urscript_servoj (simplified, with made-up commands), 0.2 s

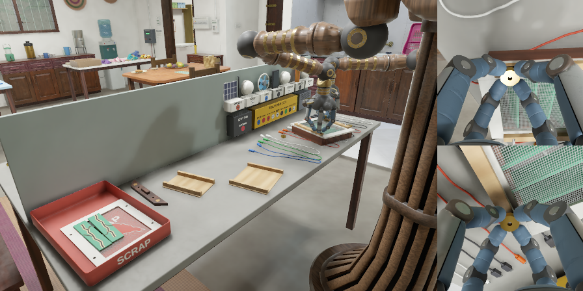R joints 47 71 -97 105 70 -89 35, 645 -187 880, 0 1 -100, 91 41 0, 21, tips 0 -22 178, 21 -1 178, 0 19 178, -20 -1 178. L joints 24 88 -113 121 75 -71 -34, 484 -5 881, 0 -1 -100, 69 72 -1, 21, tips 0 21 178, 22 1 178, 0 -19 178, -19 0 178. Torso joints 362. Base. Camera -589 1009 1397, 85 -36 -39, -40 -91 -3
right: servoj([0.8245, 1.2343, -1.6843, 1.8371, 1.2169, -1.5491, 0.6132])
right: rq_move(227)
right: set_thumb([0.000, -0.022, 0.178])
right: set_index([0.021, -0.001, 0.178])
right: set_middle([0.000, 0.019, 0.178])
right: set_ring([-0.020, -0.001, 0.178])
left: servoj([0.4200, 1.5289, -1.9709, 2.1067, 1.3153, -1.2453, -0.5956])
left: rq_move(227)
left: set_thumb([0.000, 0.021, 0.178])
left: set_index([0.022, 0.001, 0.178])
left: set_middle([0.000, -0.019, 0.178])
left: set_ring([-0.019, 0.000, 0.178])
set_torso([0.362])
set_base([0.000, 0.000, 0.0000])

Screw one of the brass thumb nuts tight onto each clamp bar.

right: servoj([0.8300, 1.1874, -1.6471, 1.8371, 1.1800, -1.5940, 1.0314])
right: rq_move(247)
right: set_thumb([0.001, -0.018, 0.176])
right: set_index([0.015, -0.001, 0.175])
right: set_middle([0.000, 0.013, 0.175])
right: set_ring([-0.015, -0.001, 0.175])
left: servoj([0.4041, 1.5679, -1.9957, 2.1063, 1.3390, -1.2045, -1.0020])
left: rq_move(246)
left: set_thumb([0.001, 0.018, 0.176])
left: set_index([0.015, 0.001, 0.174])
left: set_middle([0.001, -0.012, 0.174])
left: set_ring([-0.010, 0.000, 0.174])
set_base([0.000, 0.000, 0.0001])
